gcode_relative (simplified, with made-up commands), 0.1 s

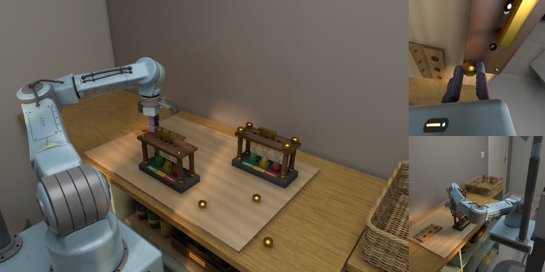R 464 242 166, -1 1 -100, -90 -43 0, 25. Base. Camera -135 -514 614, 67 59 -45, 65 -76 -1

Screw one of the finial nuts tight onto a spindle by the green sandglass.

G91 G1 X0.0 Y0.0 Z0.0 A0.2 B-0.2 C0.1 S35.9
